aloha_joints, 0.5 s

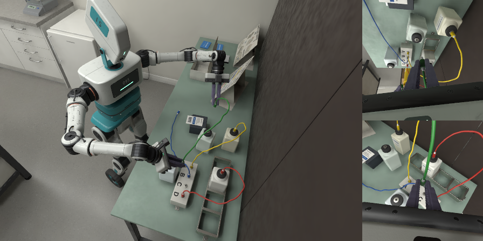R joints 98 41 -88 69 -65 62 151, 663 -166 302, 38 57 -73, 80 -59 -5, 14. L joints 90 47 -58 76 -84 88 158, 604 240 357, 35 -46 -82, 79 61 0, 14. Torso joints 386. Base. Camera 937 -607 1217, -36 54 -76, 80 60 5
[1.562, 0.829, -1.015, 1.335, -1.461, 1.537, 2.757, 0.11, 1.703, 0.723, -1.529, 1.196, -1.141, 1.074, 2.634, 0.11, 0.386, 0.000, 0.000, 0.000]

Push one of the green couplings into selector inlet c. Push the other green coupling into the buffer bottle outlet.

[1.335, 0.856, -1.016, 1.507, -1.516, 1.222, 2.805, 0.00, 1.482, 0.650, -1.542, 1.085, -1.158, 0.868, 2.482, 0.00, 0.386, 0.000, 0.000, 0.000]
